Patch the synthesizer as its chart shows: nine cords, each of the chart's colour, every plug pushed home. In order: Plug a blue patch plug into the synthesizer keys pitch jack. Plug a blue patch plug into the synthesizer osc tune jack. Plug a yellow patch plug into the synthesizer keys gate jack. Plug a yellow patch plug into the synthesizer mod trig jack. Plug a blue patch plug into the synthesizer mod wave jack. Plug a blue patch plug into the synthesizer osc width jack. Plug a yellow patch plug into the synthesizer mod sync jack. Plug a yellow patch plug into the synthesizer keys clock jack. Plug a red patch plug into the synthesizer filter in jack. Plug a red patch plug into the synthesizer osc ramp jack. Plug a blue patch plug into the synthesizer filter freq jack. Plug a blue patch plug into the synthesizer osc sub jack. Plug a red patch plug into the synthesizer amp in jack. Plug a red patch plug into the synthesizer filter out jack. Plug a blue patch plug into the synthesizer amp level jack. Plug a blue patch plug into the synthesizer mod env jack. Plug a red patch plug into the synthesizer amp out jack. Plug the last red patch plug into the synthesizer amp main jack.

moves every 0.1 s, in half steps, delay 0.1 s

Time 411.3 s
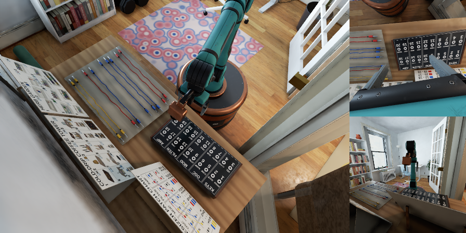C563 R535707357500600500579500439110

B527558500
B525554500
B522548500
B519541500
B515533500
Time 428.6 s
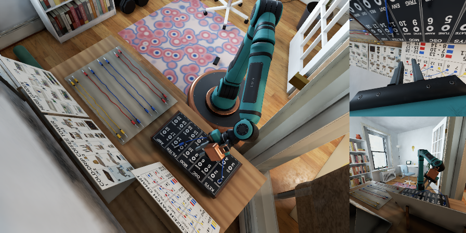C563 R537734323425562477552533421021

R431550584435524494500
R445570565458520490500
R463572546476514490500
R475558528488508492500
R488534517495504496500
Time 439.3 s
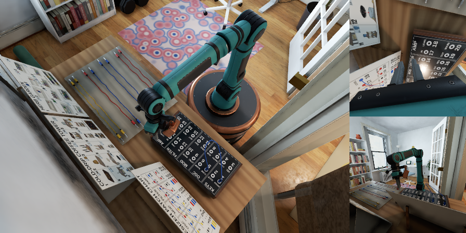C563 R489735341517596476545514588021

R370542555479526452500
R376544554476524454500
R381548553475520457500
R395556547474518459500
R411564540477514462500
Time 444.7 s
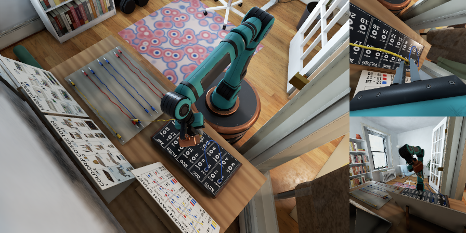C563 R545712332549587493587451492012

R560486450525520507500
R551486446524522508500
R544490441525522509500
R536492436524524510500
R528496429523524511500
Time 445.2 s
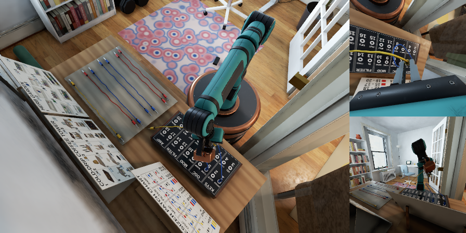C563 R557710320543590504586461468012

R522500426522526511500
R521510422523528512500
R518526421525532514500
R515554435530530512500
R510582455533528507500
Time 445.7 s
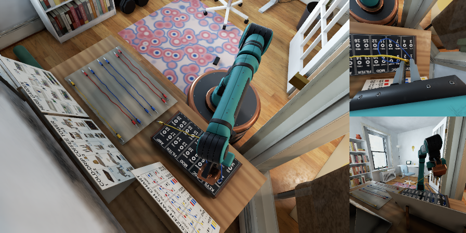C563 R562713302535593513579478444012

R506598478532524503500
R502602493530518501500
R500600503527514500500
R500596506524512499500
R499584504517508500500
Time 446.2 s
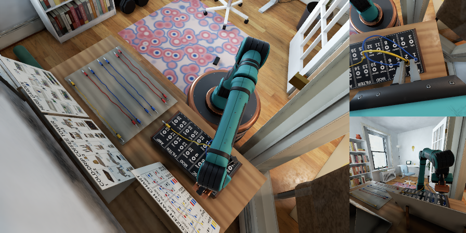C563 R563735298537588529569495428012

R500570503510504501500
R500548503
R500530503
hold
hold
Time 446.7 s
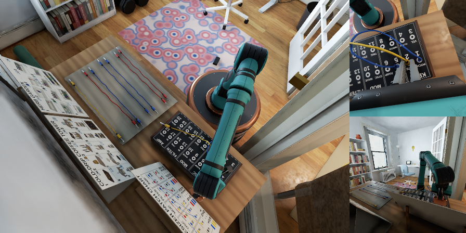C563 R563748298537586534567500426012

hold
hold
R499502504504500496500
R499504504510500492500
R499506504512500490500
R499506504512500490500
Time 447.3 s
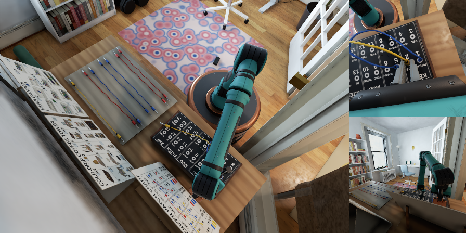C563 R563749298540584537567500426012

R499504507
R499506504504500496500
R500508503
R500514503
R500520503
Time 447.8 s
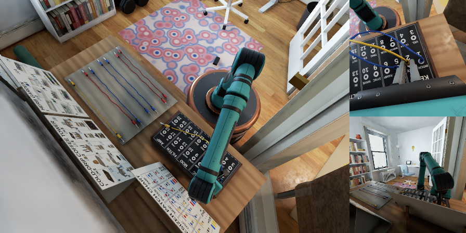C563 R563751298543580541567501426012

R500524503
R500528503
R500530503
R500532503
R500536503
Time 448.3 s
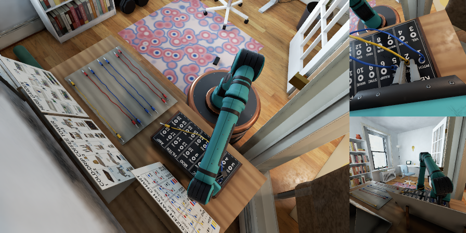C563 R563756298544580541567501426012

R500530503
hold
hold
R500510503
R500502503
R500496503
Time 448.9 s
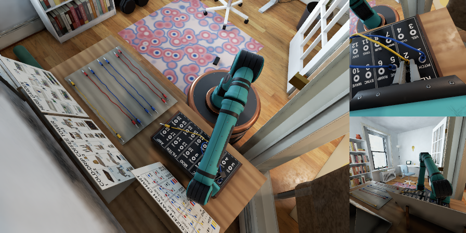C563 R563759298544580541567501426012

R500494503
hold
hold
R500494503499500501510
R500494503499500501506
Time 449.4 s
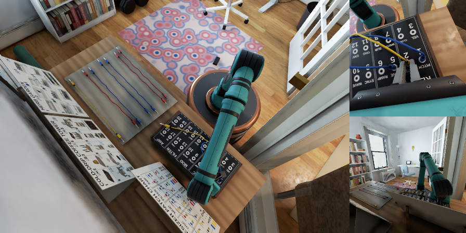C563 R563759298543580541567501426022

hold
hold
R497494500
R493484496
R485466489
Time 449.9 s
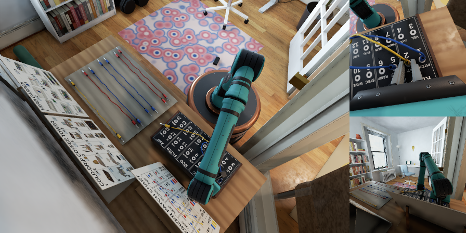C563 R563758298543581540567501426018

R476444481499500501500
R475414480493502510500
R481384482485504519500
R488360492479506527503
R493348499475508531500
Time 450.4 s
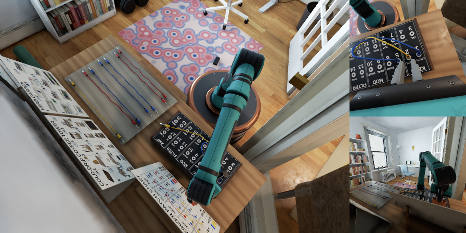C563 R558738294536587533566502425021

R484354512476516540500
R469364534477530552500
R447394566483544563500
R429436596490554572500
R414480616494560576500
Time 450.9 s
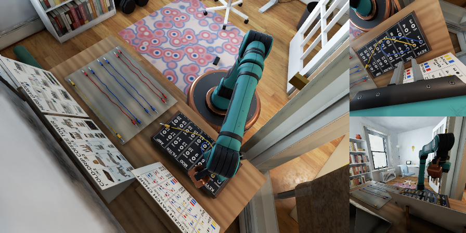C563 R550712303502599515542513410021

R407510629495562577500
R407528633494558576500
R407538634491552574500
R410548631490544571500
R412554627489538568500
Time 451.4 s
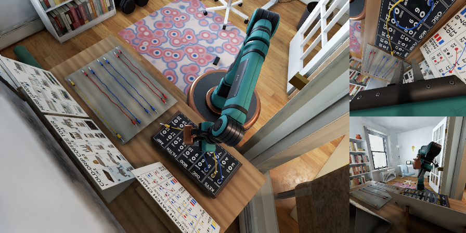C563 R529717332455587519490516402021

R418562623488532563500
R423568615488524559500
R431576601491518549500
R443582585496512537500
R454588567501508525500
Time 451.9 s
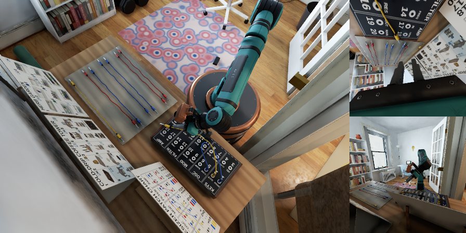C563 R512733355427564524468499405021

R466590549505504515500
R476580536507502508500
R485562524506502504500
R492536513
R496516508
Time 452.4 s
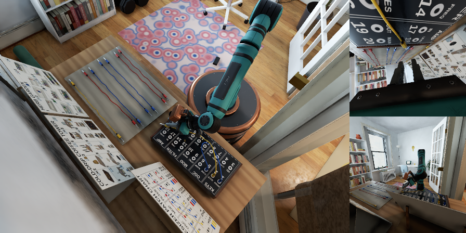C563 R507749363423558528466500406021

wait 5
R503498501
R503500501
hold
hold
hold
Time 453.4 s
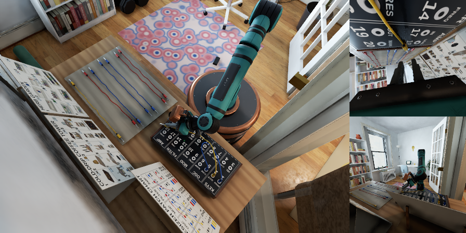C563 R507750363423558528466500406021

R502512499500496500500
R502528499501494502500
R503544501501492502500
R501548502
R501542502500496500500
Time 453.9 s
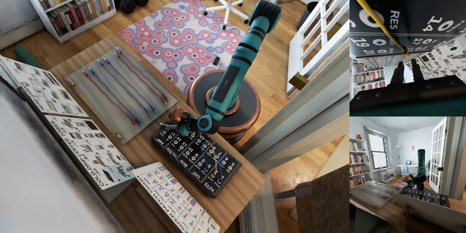C563 R507756363422557525470500405021

R500528500
R503514501
hold
R501500502
R501500502500500500479
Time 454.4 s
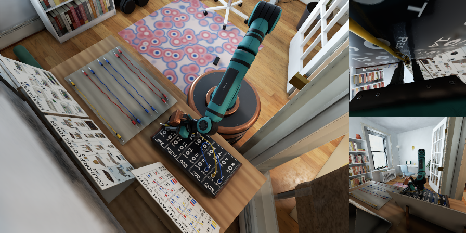C563 R507760363421557524471500404021

hold
hold
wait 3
R501490502
R500478500
R502450499496500499500
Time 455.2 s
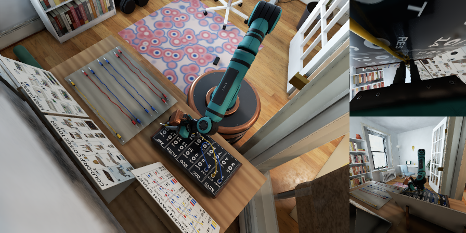C563 R507759363421557524471500404012

R510424497491500499500
R526396488484502495500
R545384478477504486500
R573402460472508463500
R599430447471512436500
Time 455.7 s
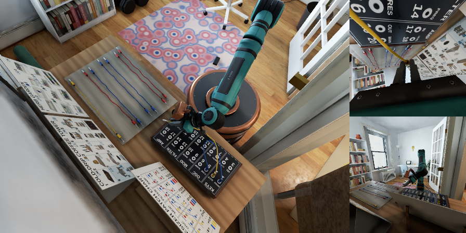C563 R514739359428567518468491406012

R614462438471510417500
R616482434472504408500
R615492437471498404500
R613494438469494402500
R609498441466492403500
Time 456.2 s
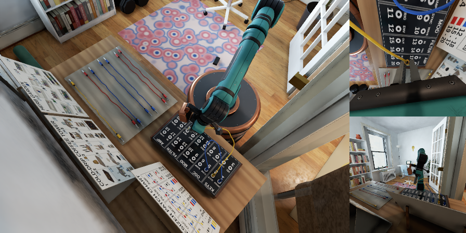C563 R539734345487599502460496408012

R600506445466492408500
R576528459471494417500
R549550473478498431500
R524562486487500453500
R511560495494502474500
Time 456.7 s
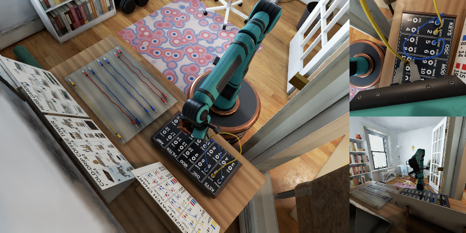C563 R555741336543589483462500407012

R503548501
R502532504
hold
R501506502
hold
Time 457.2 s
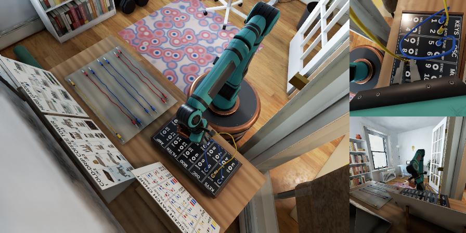C563 R555748336547586482462501408012

hold
hold
R503500501498500496500
R505504502497500493500
R505510502497500493500
R504514500495500493500
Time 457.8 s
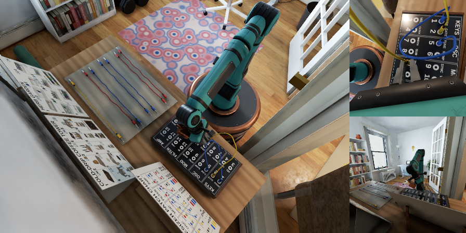C563 R556749336549585481462501408012

R503518501
R501520502
R501518502
R501514502
hold
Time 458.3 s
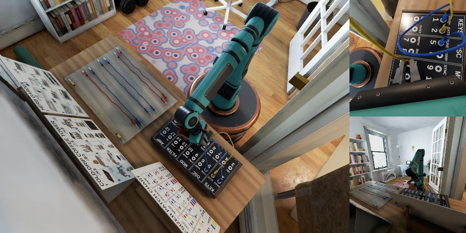C563 R556754336551584479462500408012

hold
hold
R503510501
R503518501
R501526502
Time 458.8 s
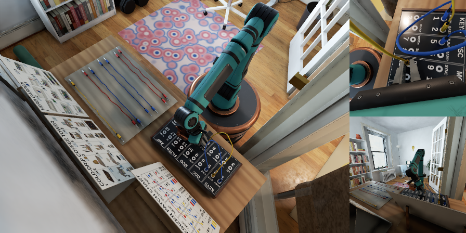C563 R556755336551583479462500408012

R503526501
R503530501
R503532501
R503524501
hold
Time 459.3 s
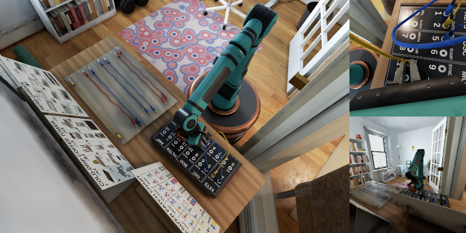C563 R556759336552583479462500408012

hold
R503512501
R503504501
R503496501
hold
R503494501
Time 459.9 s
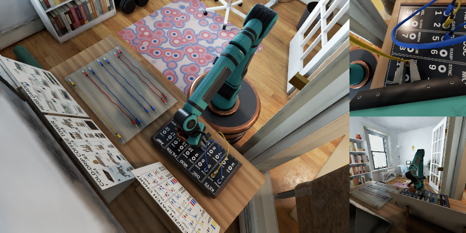C563 R556759336551583479462501408012

hold
hold
R503494501500500500510
R503496501500500500506
hold
R501498502
